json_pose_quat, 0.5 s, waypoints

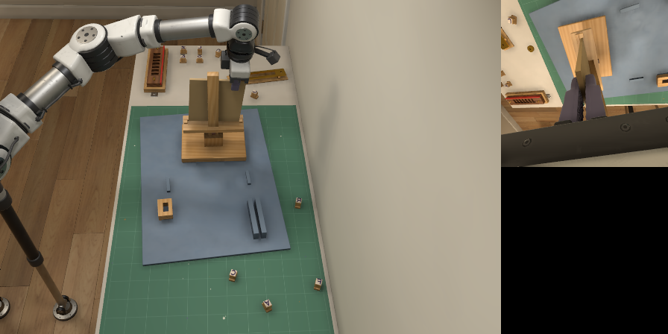R 789 327 310, -8 19 -98, 8 -98 -20, 6. Base. Camera 803 -699 1182, 3 65 -76, 100 1 5
{"arm": {"position": [0.789, 0.327, 0.310], "rotation": [0.098, -0.993, -0.046, 0.037], "gripper": 0.006}, "base": [0.000, 0.000, 0.000]}

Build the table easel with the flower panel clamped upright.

{"arm": {"position": [0.778, 0.323, 0.307], "rotation": [0.109, -0.993, -0.047, 0.008], "gripper": 0.000}}
